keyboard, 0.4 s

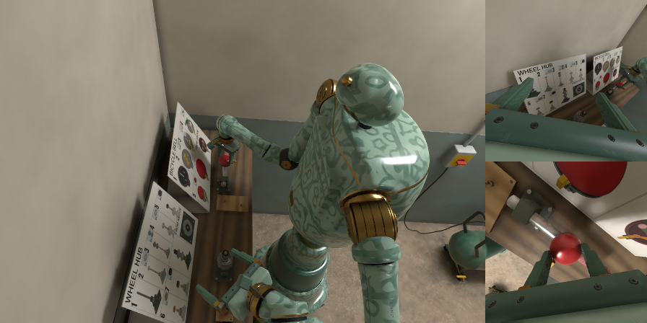R 6 1084 929, 0 100 -1, -79 1 61, 52. L 2 743 274, -67 44 59, 66 -1 75, 110. Base. Camera 1177, 6 76 64, 100 -8 0

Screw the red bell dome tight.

R> z14
